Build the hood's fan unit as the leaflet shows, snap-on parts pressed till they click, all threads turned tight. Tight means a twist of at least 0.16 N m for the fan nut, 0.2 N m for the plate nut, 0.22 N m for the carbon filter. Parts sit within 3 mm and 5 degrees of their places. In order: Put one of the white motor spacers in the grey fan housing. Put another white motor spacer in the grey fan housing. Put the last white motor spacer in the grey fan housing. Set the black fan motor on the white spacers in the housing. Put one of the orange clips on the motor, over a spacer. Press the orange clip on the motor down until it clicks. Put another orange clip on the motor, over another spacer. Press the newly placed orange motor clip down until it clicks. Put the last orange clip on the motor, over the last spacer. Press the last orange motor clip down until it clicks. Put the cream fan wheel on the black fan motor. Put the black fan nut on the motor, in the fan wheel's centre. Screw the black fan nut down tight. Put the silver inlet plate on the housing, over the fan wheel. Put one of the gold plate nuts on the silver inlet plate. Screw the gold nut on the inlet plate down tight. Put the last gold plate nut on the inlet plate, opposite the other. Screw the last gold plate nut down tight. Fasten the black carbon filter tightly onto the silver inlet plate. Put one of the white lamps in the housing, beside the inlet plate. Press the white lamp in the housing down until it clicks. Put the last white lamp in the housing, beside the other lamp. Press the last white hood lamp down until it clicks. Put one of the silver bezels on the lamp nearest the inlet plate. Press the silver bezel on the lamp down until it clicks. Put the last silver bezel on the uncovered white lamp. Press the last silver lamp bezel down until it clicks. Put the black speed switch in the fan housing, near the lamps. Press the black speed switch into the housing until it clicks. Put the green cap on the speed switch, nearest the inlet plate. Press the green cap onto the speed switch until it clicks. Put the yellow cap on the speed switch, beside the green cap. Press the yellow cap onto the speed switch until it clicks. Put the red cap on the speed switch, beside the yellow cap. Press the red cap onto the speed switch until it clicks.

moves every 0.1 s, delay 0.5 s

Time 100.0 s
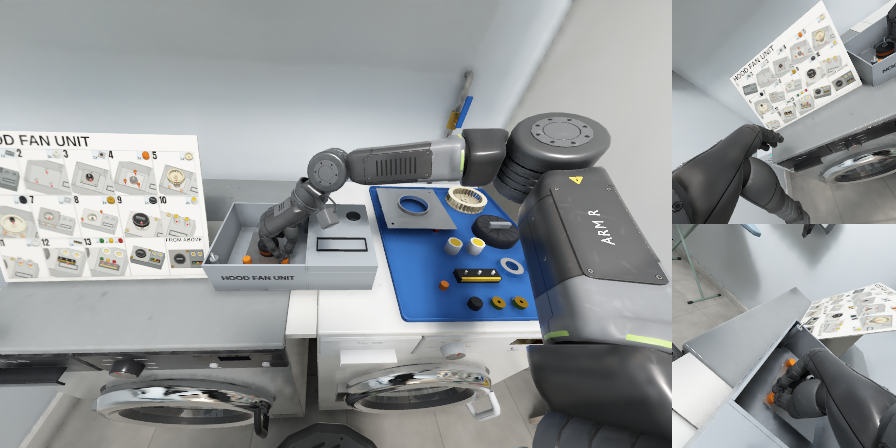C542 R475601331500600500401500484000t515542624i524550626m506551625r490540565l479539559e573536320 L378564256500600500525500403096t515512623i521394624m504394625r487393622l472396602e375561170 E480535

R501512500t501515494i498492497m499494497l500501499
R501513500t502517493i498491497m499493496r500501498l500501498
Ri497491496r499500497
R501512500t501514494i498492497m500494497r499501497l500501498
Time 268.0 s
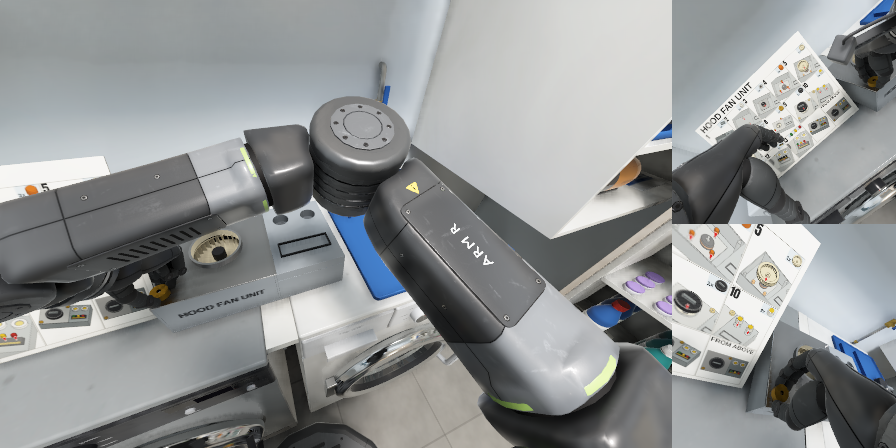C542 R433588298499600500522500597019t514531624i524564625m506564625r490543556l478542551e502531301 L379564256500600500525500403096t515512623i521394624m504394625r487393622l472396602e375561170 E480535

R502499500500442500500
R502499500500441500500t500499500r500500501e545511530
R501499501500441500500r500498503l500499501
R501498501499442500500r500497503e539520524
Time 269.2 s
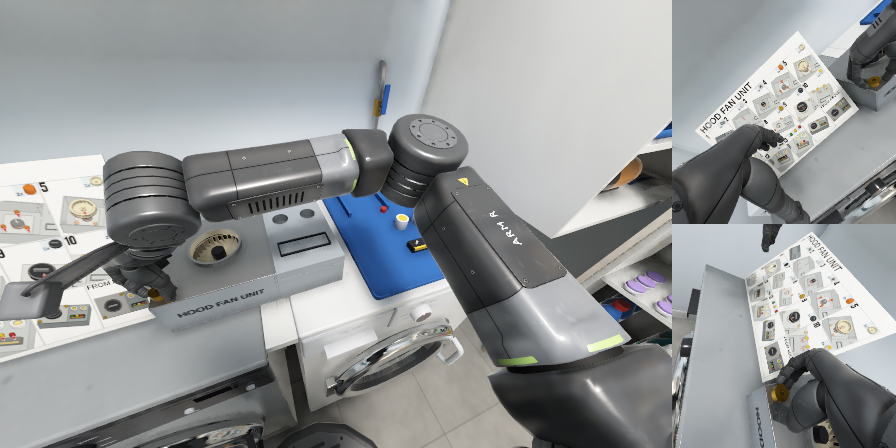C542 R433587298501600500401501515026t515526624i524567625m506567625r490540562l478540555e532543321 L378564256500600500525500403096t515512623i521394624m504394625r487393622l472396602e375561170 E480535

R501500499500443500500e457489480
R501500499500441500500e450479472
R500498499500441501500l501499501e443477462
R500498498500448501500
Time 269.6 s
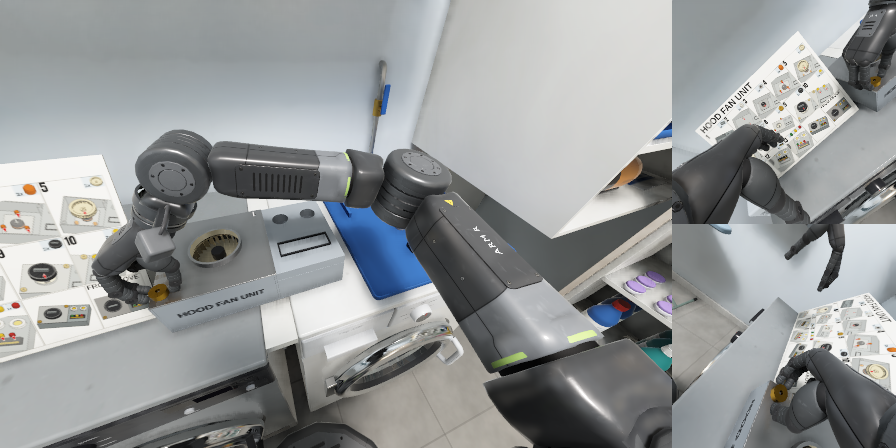C542 R433587299501600500417501444026t515526624i524567625m506568625r490540565l479540558e526554321 L378564256500600500525500403096t515512623i521394624m504394625r487393622l472396602e375562170 E480535

R501498499500469501500
R502500500501488500500e484505488
Rt500502500i500497500m500497500
R502500500501499499500t500504500i500495500m500495500
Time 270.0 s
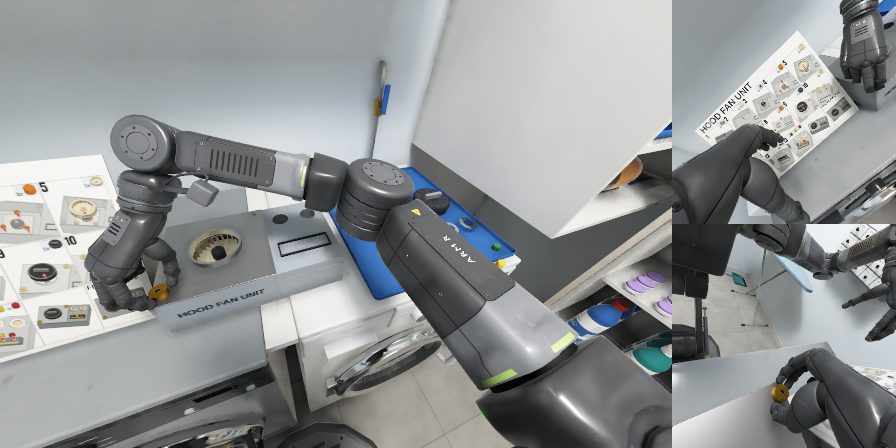C542 R433587298501600500471500404026t515526624i524567625m506568625r490540566l478540559e509549311 L378564256500600500525500403096t515512623i521394624m504394625r487393622l472396602e375561170 E480535

Ri500495500m500495500
Rt500504500i500499500m500496500
R501499500500504500500t500502499i499498499m500499499
R501499500500522501500t500507498i499496498m500498498r500500499l500500499
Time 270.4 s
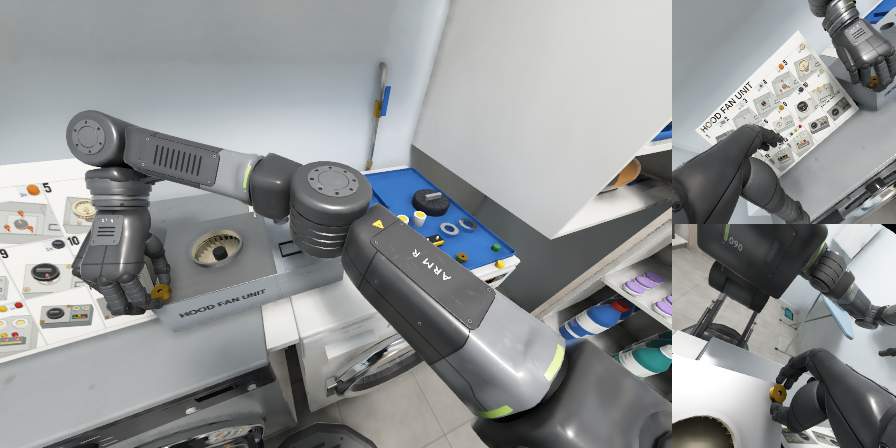C542 R433587298499600499508499400026t515526624i524567625m506567625r490540566l479539560e501549305 L379564256500600500525500403096t515512623i521394624m504394625r487393622l472396602e376562171 E480535

R502499501500543501500t501510497i499494498m500496498r500500497l500500497
R503498501500557501500l501500497
R503498500500559500500t502510498i499493499r500500497
R502498500500559500500i499493498m500495498r500500497l501501498
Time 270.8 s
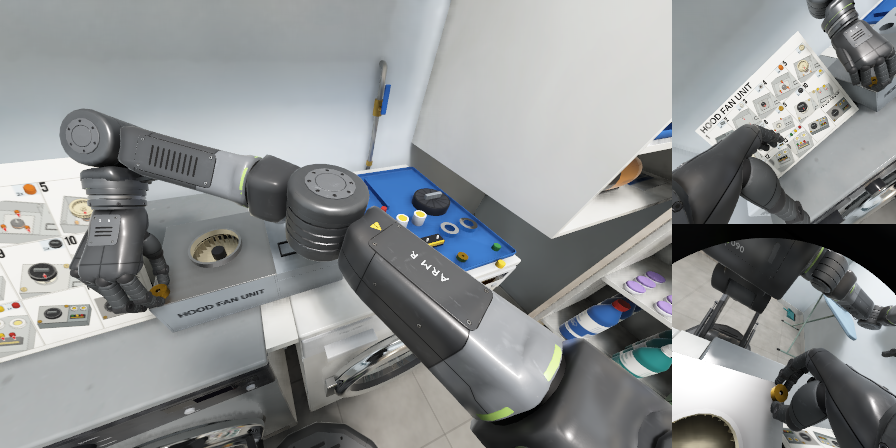C542 R433587298501600500508500400021t515528625i524564626m506563626r490540566l479539560e500549305 L379564256500600500525500403096t515512623i521394624m504394625r487393622l472396602e375561170 E480535

R502499499500557501500l500500498e542475513
R502499499500553501500r500500497l500500498
R502498499499549501500l500500498
R502499499499547501500r500501497l500501498e511453490 Le500502499
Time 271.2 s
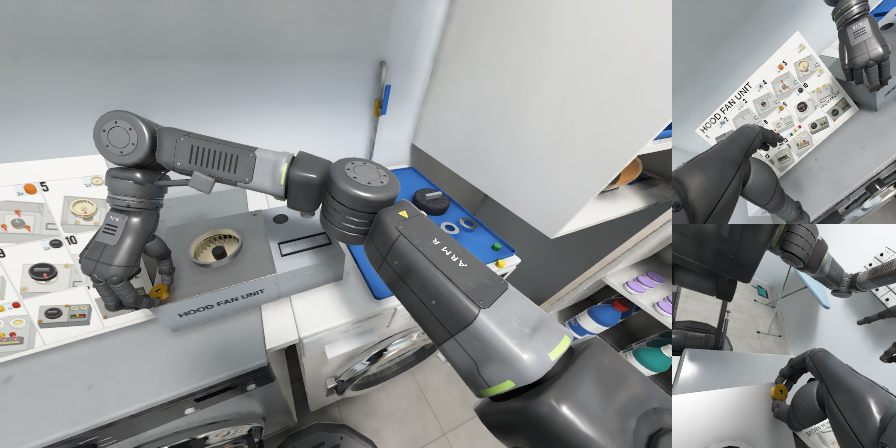C542 R433588298500600501454501411019t514530624i524564625m506563625r490540563l479539557e519550317 L379564256500600500525500403096t515512623i521394624m504394625r487393622l472396602e375561170 E480535

R502499499500546501500
R502499499501546500500
R501499498501548500500r499501498l500501498e482469480
R501499499500551500500
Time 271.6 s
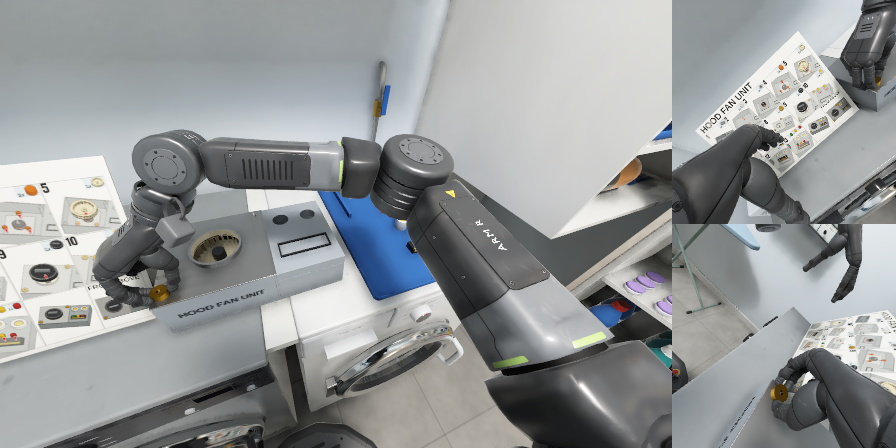C542 R433588299501600500407501464018t514530624i524563625m507563625r490540560l479539554e532540321 L378564256500600500525500403096t515512623i521394624m504394625r487393622l472396602e375562170 E480535

R501499499500555500500e466491481
R501499499501557500500t504509498r500502499l500501500e458509485
R501499499501559500500e454529491
R501499499501559499500e450528484
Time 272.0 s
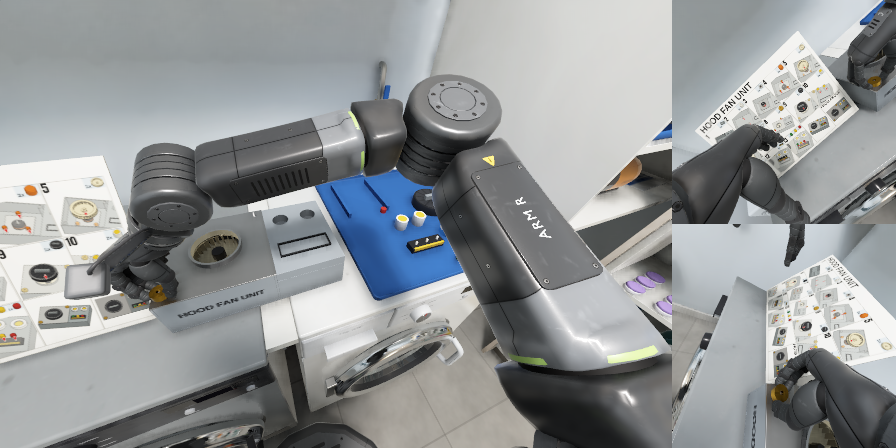C542 R433588298501600499403501524018t514530624i524563625m507563625r490541558l479540553e531523314 L378564256500600500525500403096t515512623i521394624m504394625r487393622l472396602e375562170 E480535

R501499499500560499500
R500499498501560499500
R500499498501549499500
R501499498501527499500
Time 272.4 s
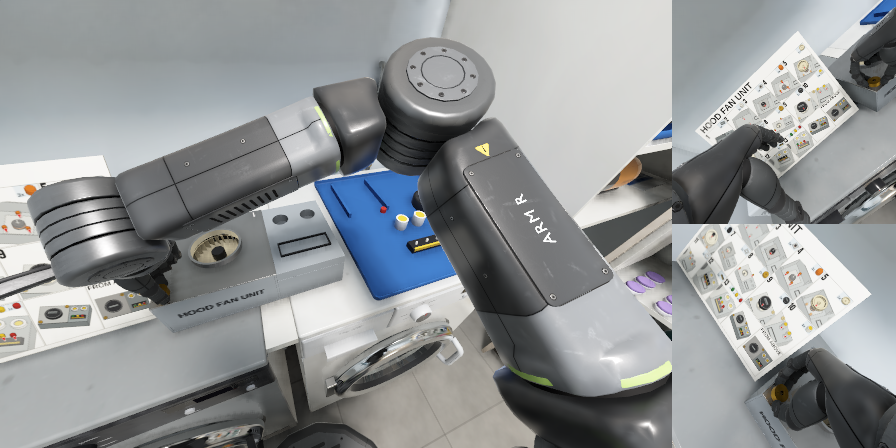C542 R433588298500600499444501583018t515530624i524563625m507563625r490543556l478542551e517525309 L378564256500600500525500403096t515512623i521394624m504394625r487393622l472396602e375562170 E480535

hold
hold
R501499499
Rt501507498i499495499m500497499
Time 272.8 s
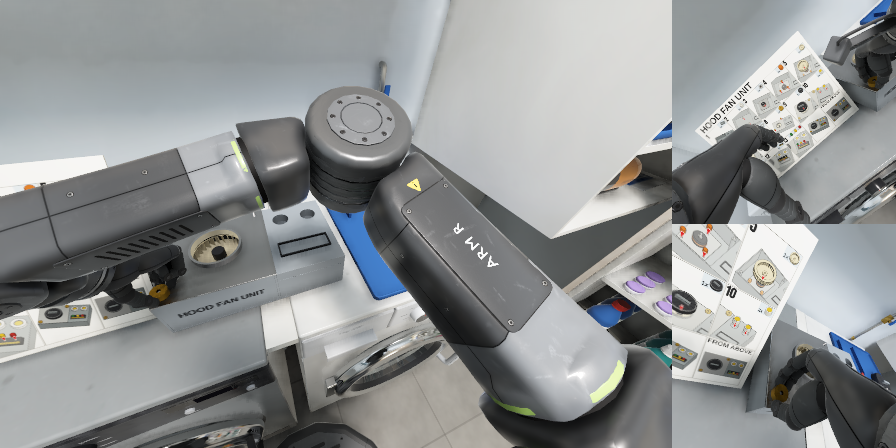C542 R433588298499600499519501598018t516530624i524563625m506563625r490543556l478542551e501531300 L378564256500600500525500403096t515512623i521394624m504394625r487393622l472396602e375562171 E480535

Rt500502500i500498500m500499500
R501499499500496500500t500499500i500501500m500501500
R501499500500478500500t500498500m500501500
R501499500499458500500t500498500i500502500m500502500e528492521
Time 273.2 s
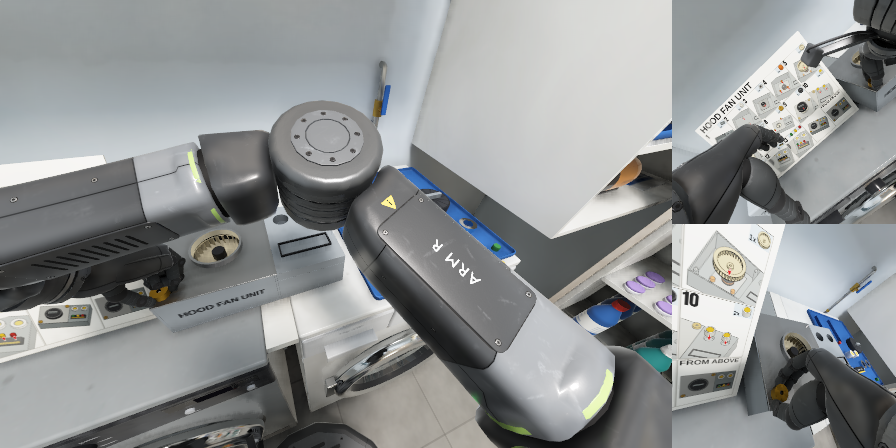C542 R433588298500600500533500594018t516531624i525563625m506563625r490543556l478542551e499531299 L379564256500600500525500403096t515512623i521394624m504394625r487393622l472396602e375562170 E480535

R502499500499445500500t500498500
R502498500500442501500i500501500e542510534 Le501500498
R502499501500441501500
R501499501500441501500
R501499501500442500500
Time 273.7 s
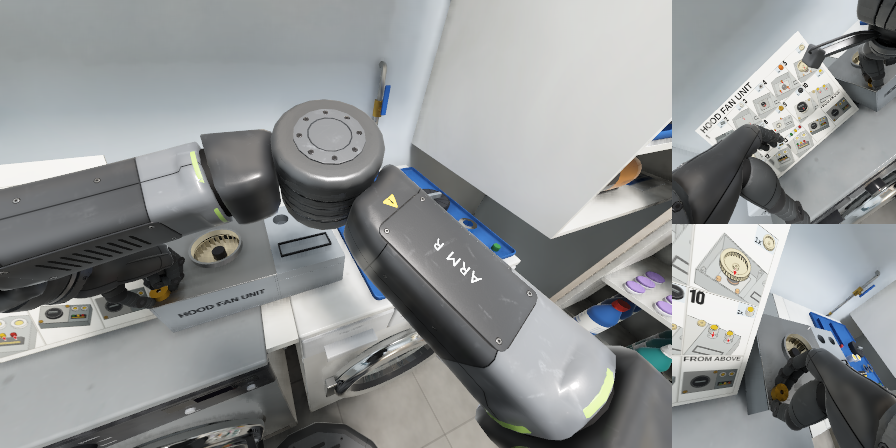C542 R433588298500600500516500599022t516529624i525565625m506566625r490543556l478542551e504530303 L379564256500600500525500403096t515512623i521394624m504394625r487393622l472396602e376562171 E480535

R501499501500442501500t500499500i499501500r500498504l501498502
R502499501500444501500t499499500l500499503
R501499502500448501500m500501500r500497504l501498505
R501499501499449500500r500499505l500499504
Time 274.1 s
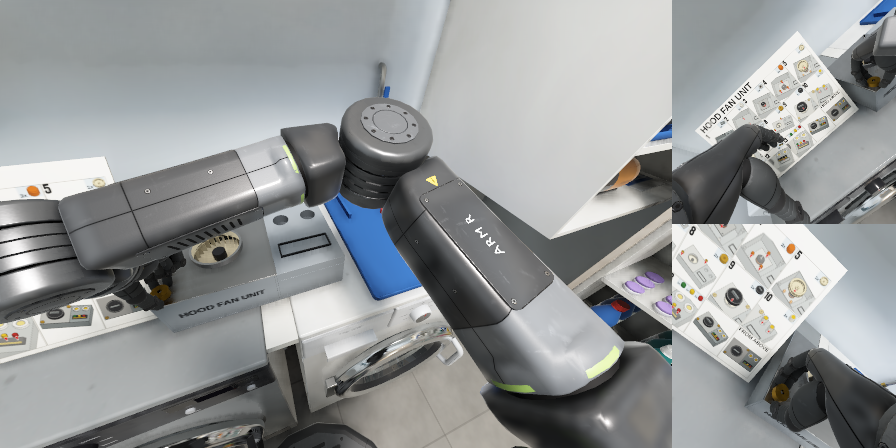C542 R433588298501600499443501582024t516528624i525566625m506567625r490543556l478542551e521535315 L378564256500600500525500403096t515512623i521394624m504394625r487393622l472396602e375562170 E480535

R500499501499450500500l501499504
R500499500500449501500r500501503
R500500500500446501500r500500502l500500502e474521493
R501500500500444500500r500500502e464508487
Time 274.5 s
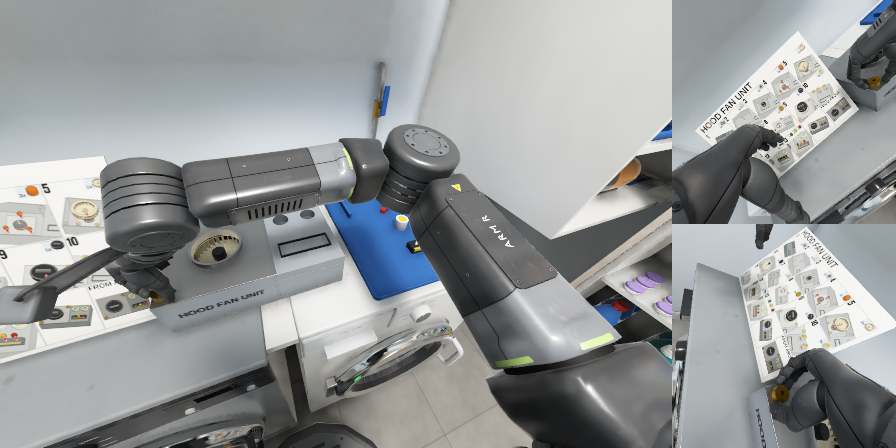C542 R433588298501600500402501520025t516527624i524567625m506567625r490541559l478541554e531545322 L378564256500600500525500403096t515512623i521394624m504394625r487393622l472396602e375562170 E480535

R501500499500442500500e457489481
R500498499500449501500t500504500i500495500m500495500r500500501e459478478
R500498499500468501500
R501498500500487501500t500504500i500495500m500495500
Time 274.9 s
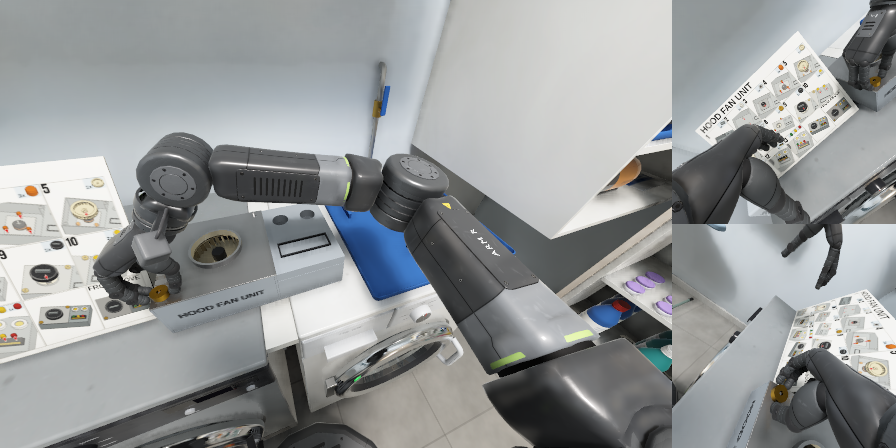C542 R433588298501600500411501454026t515527624i524567625m506568625r490541564l479539558e527556321 L378564256500600500525500403096t515512623i521394624m504394625r487393622l472396602e375562170 E480535

Rt500503499i499498499m500500499
R502499500501509500500t500507498i499497499m500499499r500500498l501500499
R502499500501529499500t501511497i499494498m500497498r500500497l501500497e526493513
R502499500500547500500r500500497
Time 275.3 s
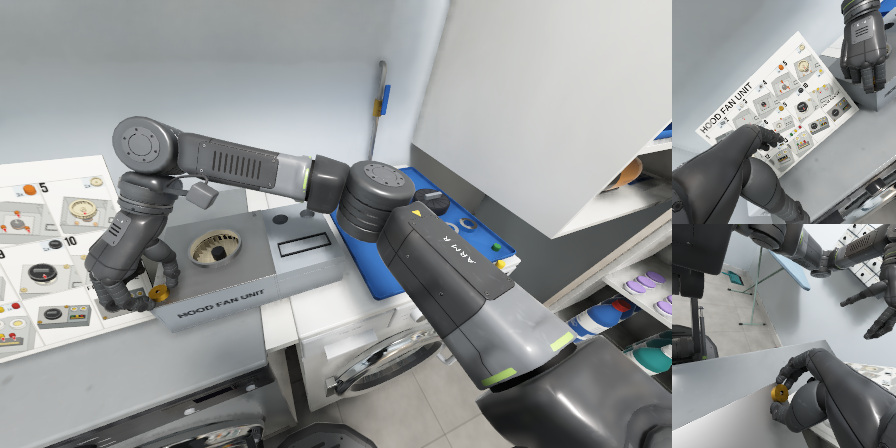C542 R433588298500600500462500408022t515528624i524565626m506565625r490540566l478539559e513551314 L378564256500600500525500403096t515512623i521394624m504394625r487393622l472396602e376561170 E480535

R503499499500555500500t502511497i499493498m500496499r500500497l501500498e545477516
R502498498500555501500r500500497l500500498e537463507
R502498498500551501500i499493498r500500497l500500498e526450497
R502498498500547501500t504510498r500500497l500500498
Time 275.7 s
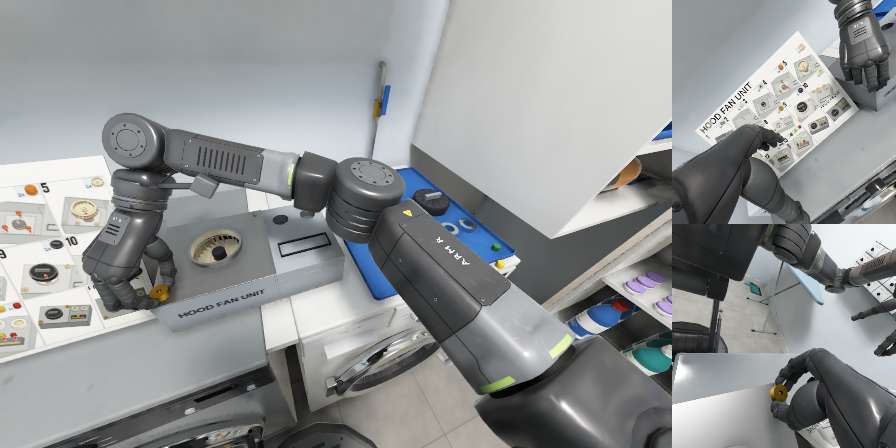C542 R433588298500600500460500408020t515530624i524564626m506563625r490540565l479539559e516550316 L379564256500600500525500403096t515512623i521394624m504394625r487393622l472396602e375562170 E480535

R502499498500544501500e503443479
R502499498500543500500r500501498l500501498
R502499497500544500500
R501499497500546500500
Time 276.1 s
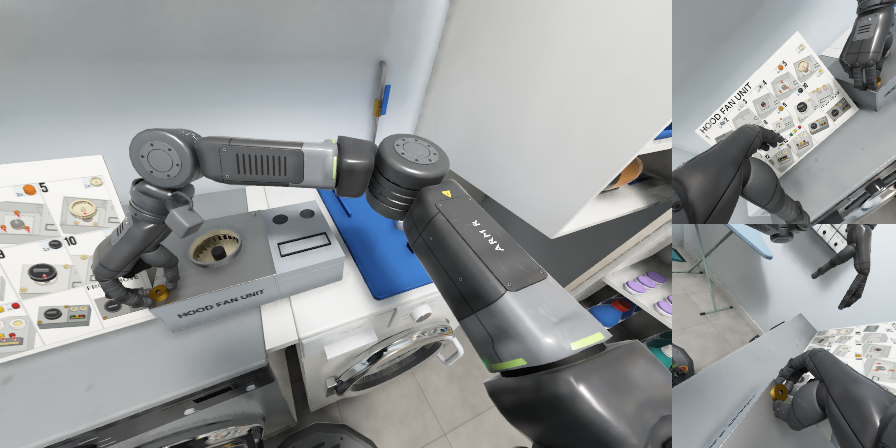C542 R433588298501600500410501456017t513531624i524564625m507562625r490540561l479540555e531537319 L378564256500600500525500403096t515512623i521394624m504394625r487393622l472396602e375562170 E480535

R501499497500547500500t506510497i498493498r499501498l500501499e474470467
R501499497500550500500e471494482
R500500497501554500500e466517495
R500499497501557501500r500502499l500501499e460533501
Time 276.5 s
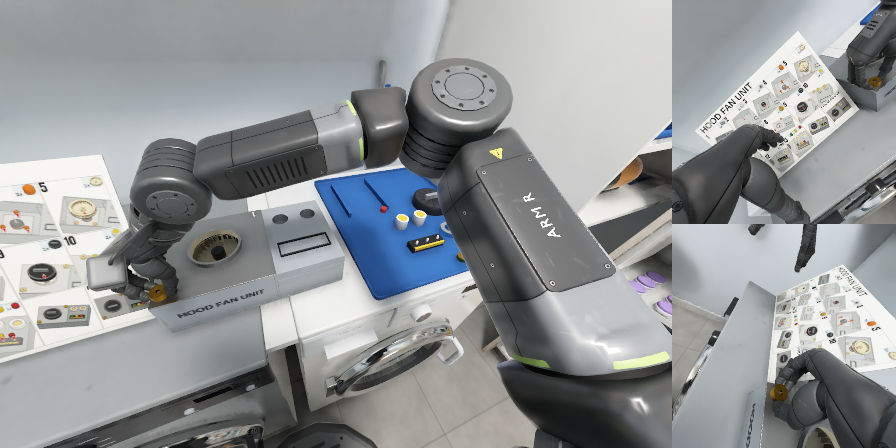C542 R433588298501600500401501513017t513531624i524564625m507562625r490541558l479540553e531517310 L378564256500600500525500403096t515512623i521394624m504394625r487393622l472396602e375562170 E480535

R499499497501558500500e455543500
R500499498500546500500t502505499i500496499m500498499r500501500e461543500
R500499498500526500500t500501500i500501500m500500501r500499500l500499501e477530501
R500499499500496500500t500499500m500501500e499520510
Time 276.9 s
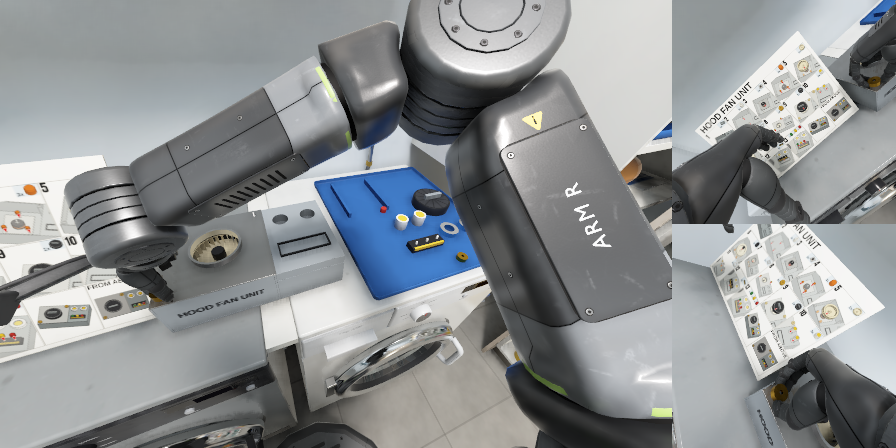C542 R433588298501600499435501576017t514531624i524564625m507562625r490542556l478541552e521512303 L378564256500600500525500403096t515512623i521394624m504394625r487393622l472396602e375562170 E480535

R501499499500467500500t501498500i500502500m500501500r500499500e520522525
R502500500500448500500t501498500i500502500m500501499
R502499500500440501500i500502500m500501499
R501499500500441501500t500499500
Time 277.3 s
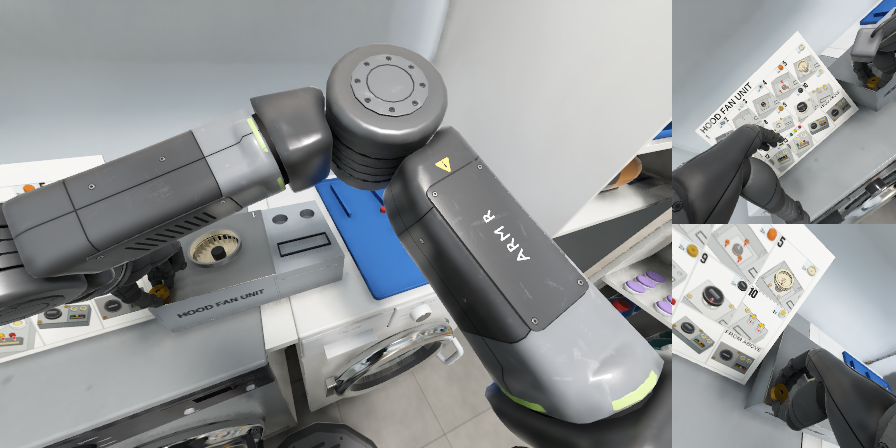C542 R433588298500600499487501599018t514530624i524564626m507563625r490543556l478542551e509526304 L378564256500600500525500403096t515512623i521394624m504394625r487393622l472396602e375561170 E480535

R500499500500442501500
R500499501500445500500
R501498501500448501500
R501499501500450501500e508520506
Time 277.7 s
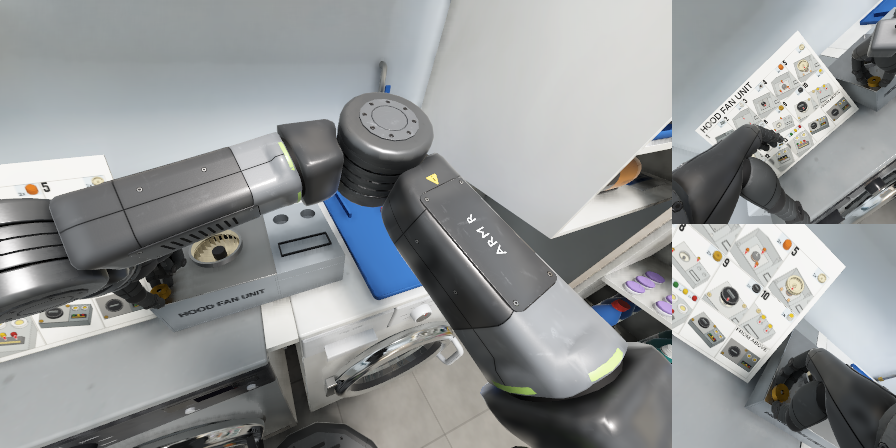C542 R433588298501600499446501584023t514528624i524567626m506566625r490542556l478541552e520534314 L379564256500600500525500403096t515512623i521394624m504394625r487393622l472396602e375561170 E480535

R501499501500451501500r500500501
R500499500500451500500
R500499499499458501500t501504501i500494500m500496501r500499510l501498508
R500499500500474501500
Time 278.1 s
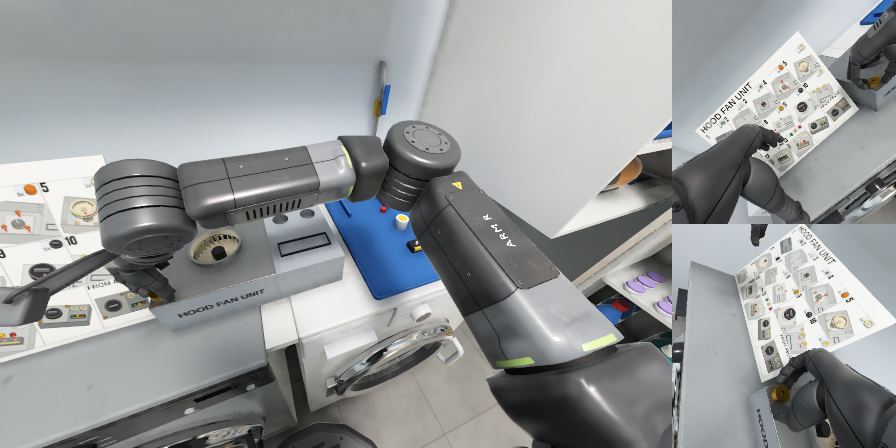C542 R433588298501600500403501523025t514528624i524568626m506566625r490542556l478541552e531544321 L378564256500600500525500403096t515512623i521394624m504394625r487393622l472396602e375562170 E480535

R501499500500489500500t501501500i500497500m500499501
R502499500501498500500t500505498i500499499m500500499r500500501l501500501
R502499499500509500500t500510497i499497498m500498498r500500497l501500497
R502499500500528500500t500508498e512482503
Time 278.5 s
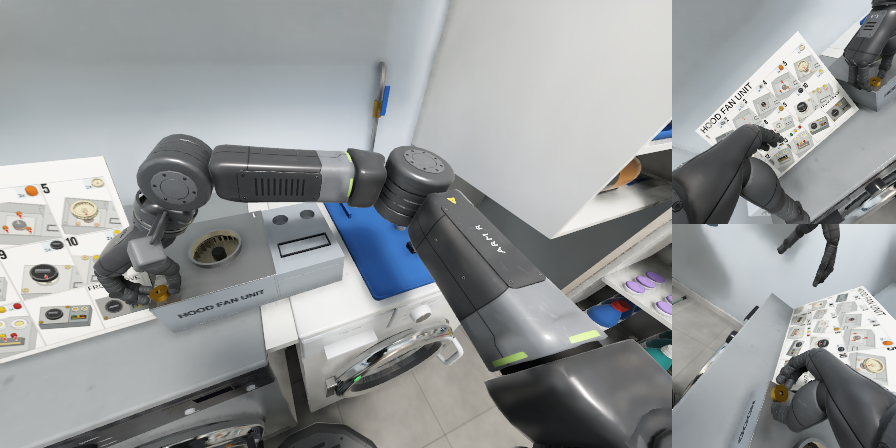C542 R433588298501600500408501460025t514528624i524568626m506566625r490541557l478541552e528553322 L378564256500600500525500403096t515512623i521394624m504394625r487393622l472396602e375562170 E480535

R502498499500543500500t500508498i499496499m500496499r500500497
R502498499500549500500r500500497l500500498
R501498499500550500500t502508498l500500498
R501499499500550500500t503509498i499494499m499495498r500500497l501501498
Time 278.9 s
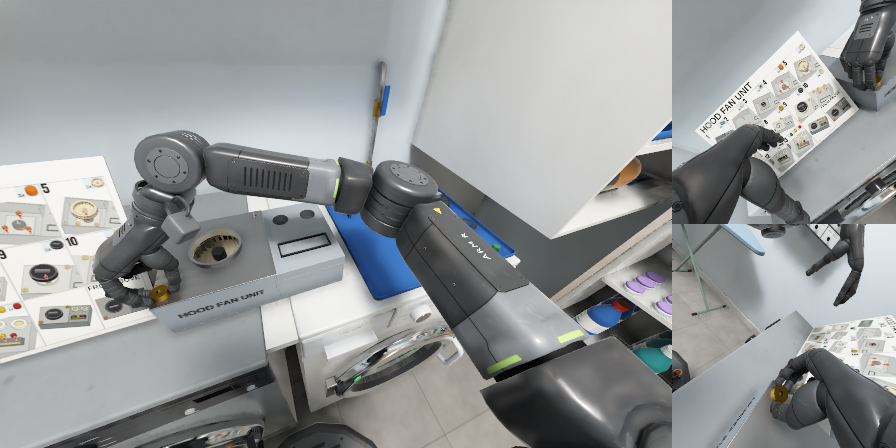C542 R433588298500600500416500446021t515529625i524564625m507564625r490540566l479539559e528554321 L378564256500600500525500403096t515512623i521394624m504394625r487393622l472396602e375562170 E480535

R501499498500551500500t504510498r500500497l501501498
R501499497500552500500t505510497i499494498l500501498e473471482
R501499498500546500500t503506499i499497499m500498499l500500499
R501499498501528500500t501501500i500499500m501500500r500500501l500499501
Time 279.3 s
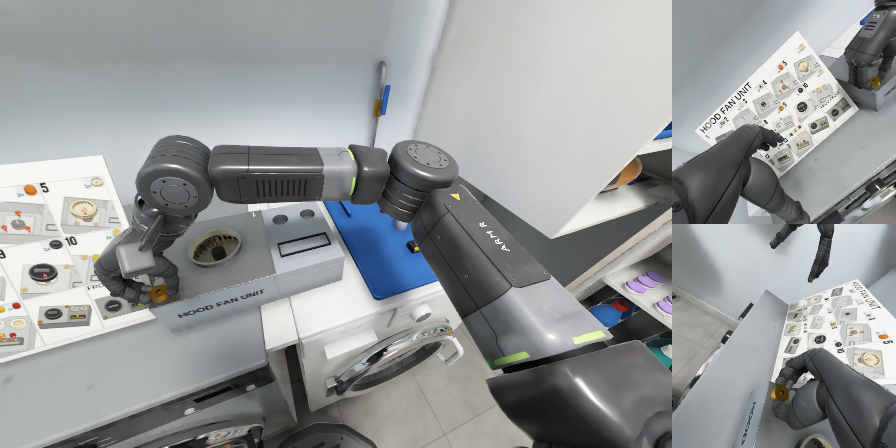C542 R433588298501600500400501498019t513530624i524564625m507563625r490540561l479539556e532543321 L378564256500600500525500403096t515512623i521394624m504394625r487393622l472396602e375562170 E480535

Rt501499500i500501500m501500500
R501499498500502500500t502499500i500502500m500501500
Rt502498500i500503500m500502500
R501499499t501498500i500503500m500502500
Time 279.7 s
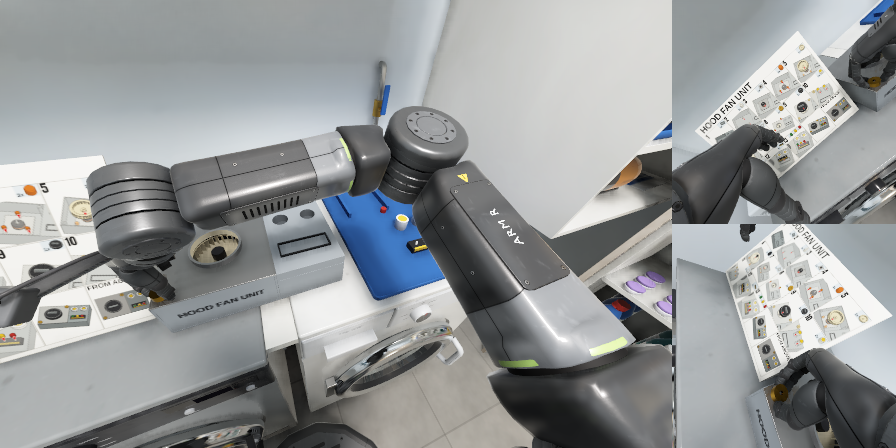C542 R433588298500600499421501561018t511531624i524563625m506563625r490540558l479540553e524532315 L378564256500600500525500403096t515512623i521394624m504394625r487393622l472396602e375562170 E480535

Rt501498500m500502500
hold
Rt501499500i500501500r500500502l500500502
Rt502499500m500501500l500500503
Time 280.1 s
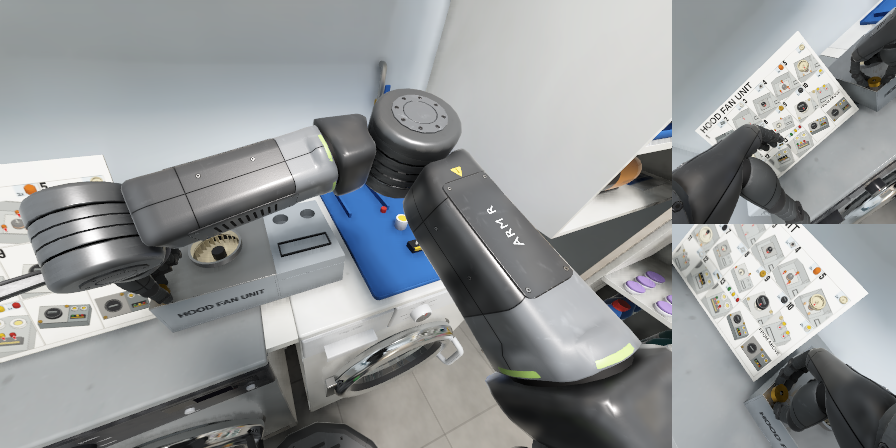C542 R433588298500600500432500573022t511528624i524565625m506565625r490540560l479539554e522531314 L378564256500600500525500403096t515512623i521394624m504394625r487393622l472396602e375562170 E480535

R501500500500497500500r500500502l500500503
R501500499500490500500r500500502l500500503
R501500499500478500500t501500500r500500502
R501500499500463500500r500500502
R501499500500459500500r500500502l501500501
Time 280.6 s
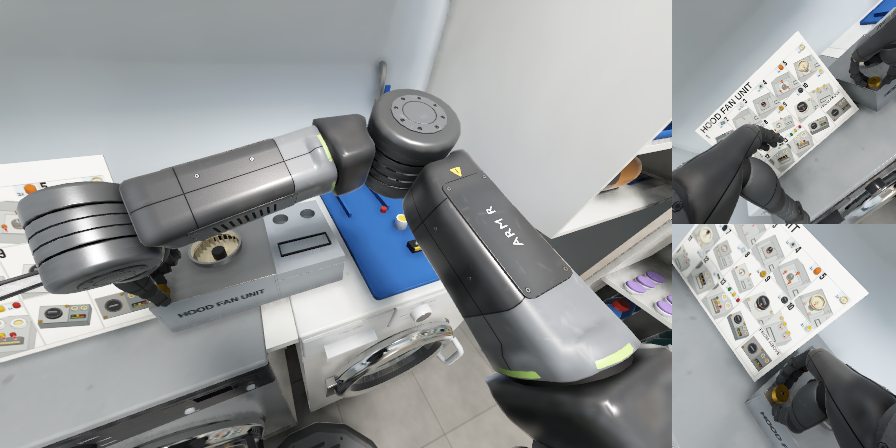C542 R433588298500600500432500573027t513526624i524568625m506567625r490540561l479539555e522531314 L378564256500600500525500403096t515512623i521394624m504394625r487393622l472396602e375562170 E480535

R501499501500473501500r500500502e513512508
hold
hold
hold
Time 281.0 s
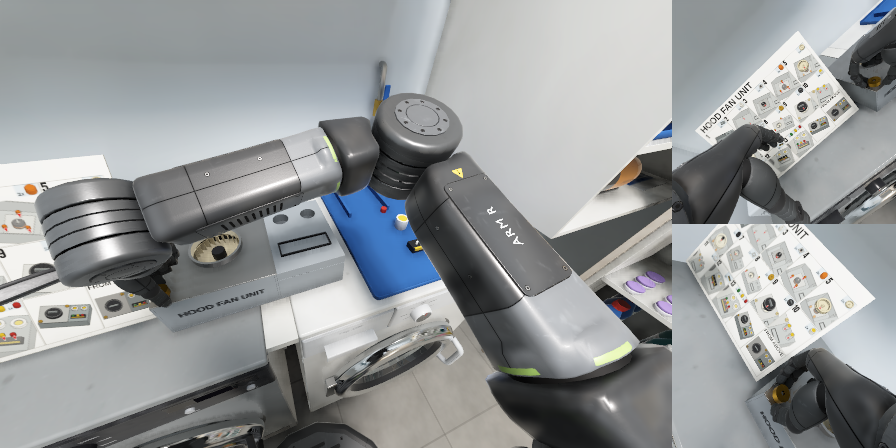C542 R433588298500600500419500558028t514525624i524568625m506568625r490540563l478539558e527535318 L379564256500600500525500403096t515512623i521394624m504394625r487393622l472396602e375562170 E480535

hold
hold
R502499501
R503499501
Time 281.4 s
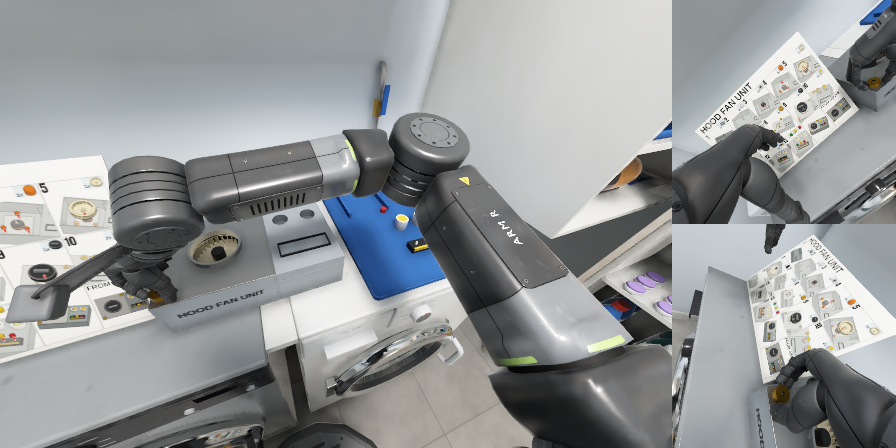C542 R433588298500600500405500530028t515525624i524568625m506568625r491540565l479539559e530538319 L378564256500600500525500403096t515512623i521394624m504394625r487393622l472396602e375562170 E480535

hold
hold
hold
hold
Rt500502500i500497500m500497500
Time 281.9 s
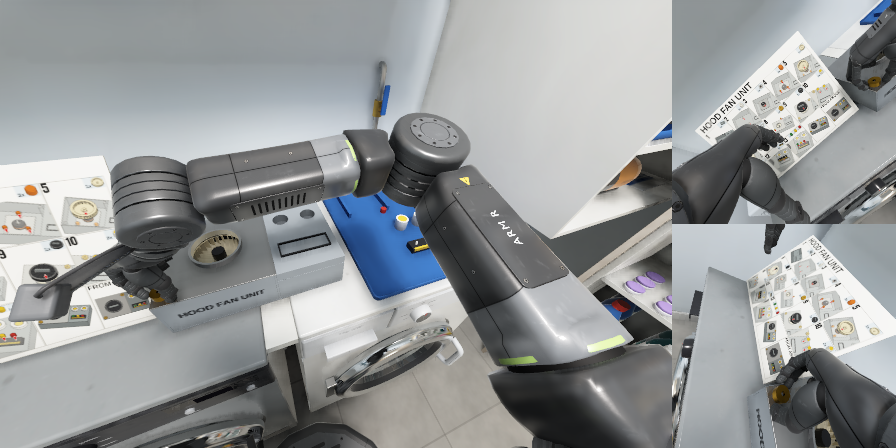C542 R433588298500600500405500530028t515525624i524568625m506568625r491540566l479539559e531538320 L378564256500600500525500403096t515512623i521394624m504394625r487393622l472396602e375562170 E480535

Rt500505500i500495500m500495500
R501499500500499500500i500495500m500495500
Rt500504500i500499500m500499500
R502499499500500500500t500499500i500498500m500499500
Rt501511497i499493498m500494498r500500499l500500499
R502499500500501500500t502523492i498487496m499488495r500500497l500500497
R501499500500503500500t504530487i497483493m499484492
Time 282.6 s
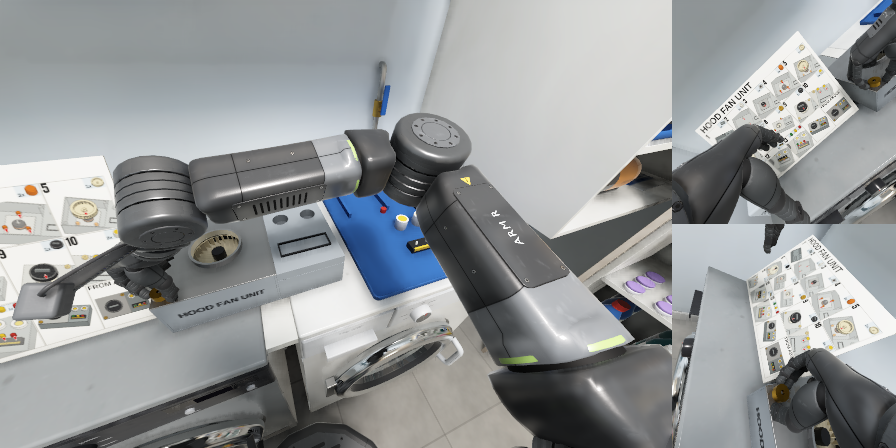C542 R433588298500600500405500530022t515528624i524565626m506565626r491540566l479539559e531538320 L378564256500600500525500403096t515512623i521394624m504394625r487393622l472396602e375562170 E480535

R501499500500506500500t504529488i497483494m499485493r500500497l501500497
R501499500500508500500t504529488i497483494m499485493r500500497
R501499500500508500500l500501498
R501499500500508500500m500485494r499500497l500500498
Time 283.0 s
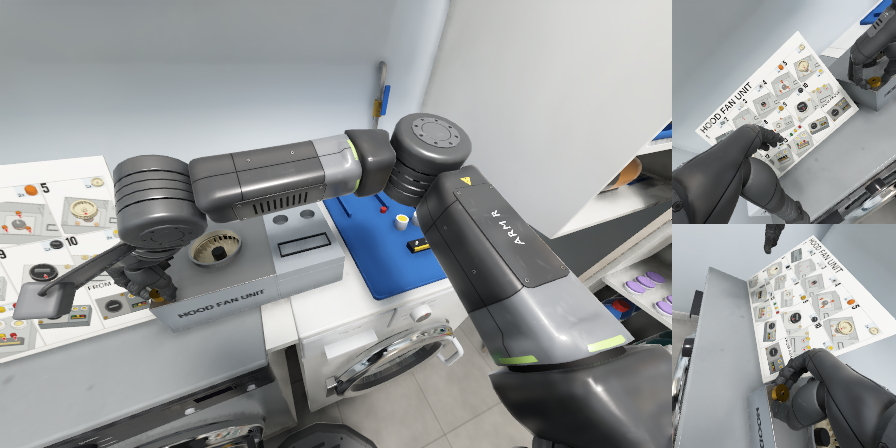C542 R433588298500600500405500530019t515531624i524564626m507564626r491540565l479539559e531538320 L378564256500600500525500403096t515512623i521394624m504394625r487393622l472396602e375562170 E480535

R501499500500509500500
R502499500500509500500r500501497l500501498
R502499500500509500500
R502499500500508500500
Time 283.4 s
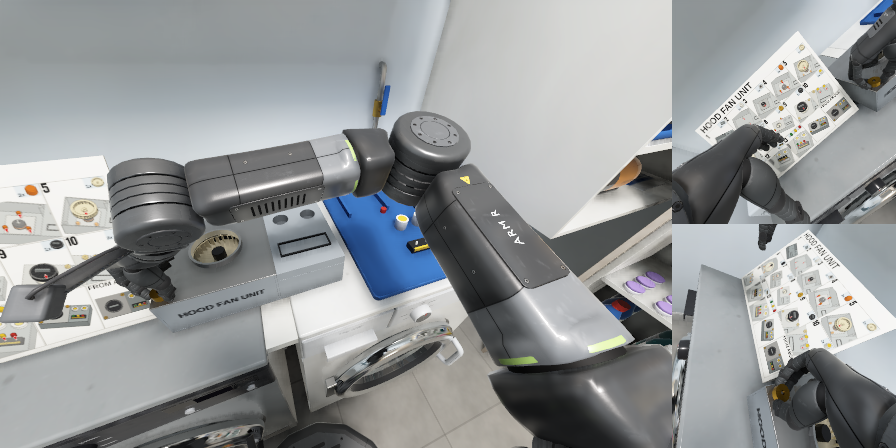C542 R433588298500600500407500537016t513532624i524563625m505562625r491540561l479539555e530537319 L378564256500600500525500403096t515512623i521394624m504394625r487393622l472396602e375562170 E480535

R502499500500508500500t508527489i497485495m500486494r499501499l500501499
R502499500500508500500
R501499499500509500500t509526490r500501499l500501499e491492494
R501499499500509500500t509525490i497486495r500502499
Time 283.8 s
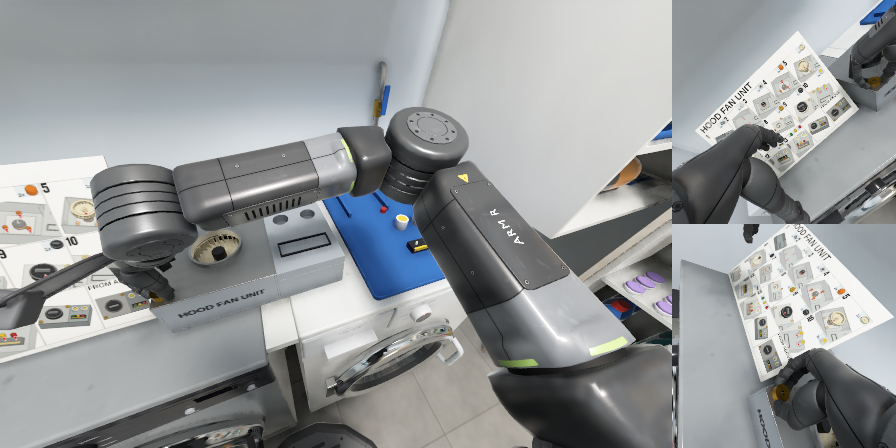C542 R433588298500600500412500547016t512532624i524563625m506563625r490540558l479540553e528536318 L378564256500600500525500403096t515512623i521394624m504394625r487393622l472396602e375562170 E480535

R501499499500508500500m499487494
R501499499500508500500t510524491i497487496
R501499499500508500500
R501499499500509499500t511523492i497488496
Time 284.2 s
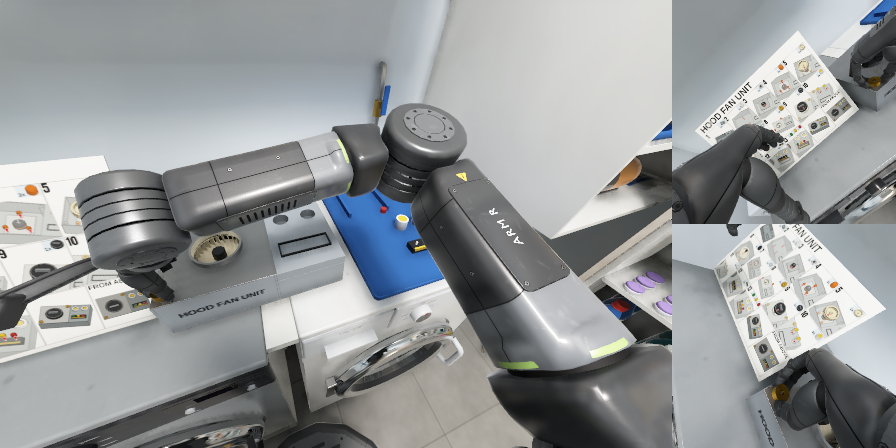C542 R433588298500600499418500557016t512532623i524562625m507563625r490541557l478542552e527534317 L378564256500600500525500403096t515512623i521394624m504394625r487393622l472396602e375562170 E480535

R501499499500509499500m498487495
R501499499500509500500t512522492m498488495
R502499499500508500500t513522492i498489496
R502499499500508500500m500489495
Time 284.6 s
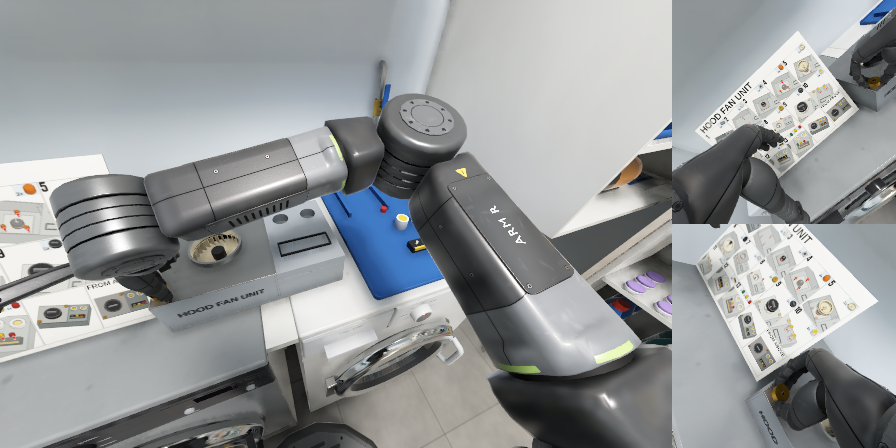C542 R433588298500600500424500565016t511532623i524562625m507563625r490543556l478542551e524532315 L379564256500600500525500403096t515512623i521394624m504394625r487393622l472396602e375561170 E480535

R501499498500509500500i497487496e490503497
R500499498500509500500t513523491i497486495e490508498
R500499498500509500500
R500499498500508500500
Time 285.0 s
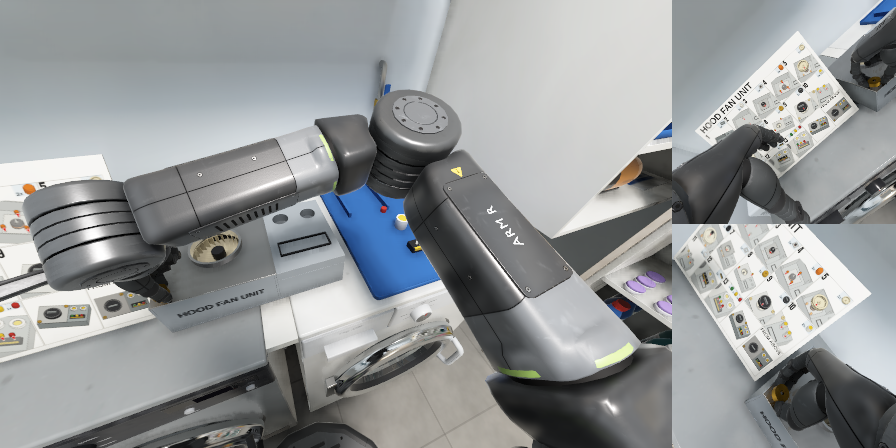C542 R433588298500600500433500574016t511532623i524563626m505562625r490543556l478542551e522531314 L378564256500600500525500403096t515512623i521394624m504394625r487393622l472396602e375561170 E480535

R500499498500508500500t514524491i496485495
R499499498500508500500
R500499498500509500500
R500499499500509500500t508523491
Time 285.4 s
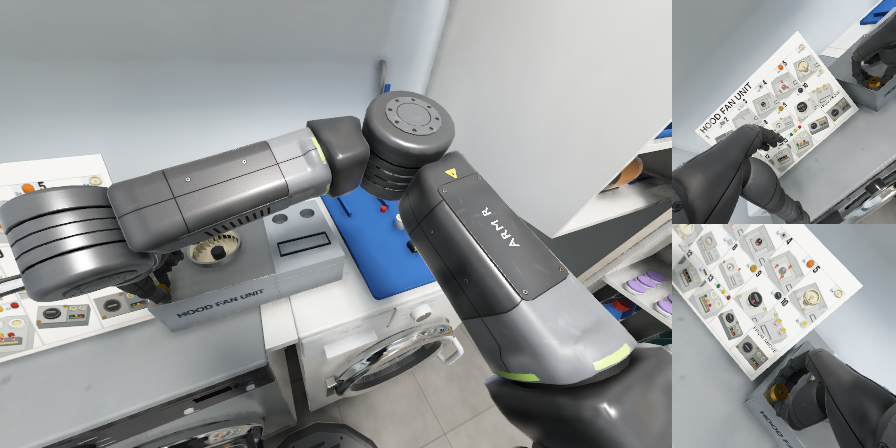C542 R434588298500600500440500580015t511532623i525563626m506561624r490543556l478542551e520533313 L378564256500600500525500403096t515512623i521394624m504394625r487393622l472396602e375561170 E480535

R501499499500508500500
R501499499500505500500t506524490m500489495
R501499499500503500500t505524490m500488495
Ri497485494
